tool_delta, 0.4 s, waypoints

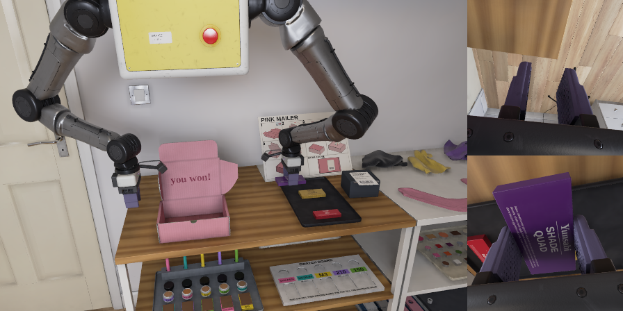R 205 579 1189, 1 100 0, -12 0 99, 55. L -327 500 907, 0 100 0, 13 0 -99, 30. Base. Camera 677, -1 37 93, 100 3 0

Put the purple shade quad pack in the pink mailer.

R612393488500500500497 L500500500 B500500500
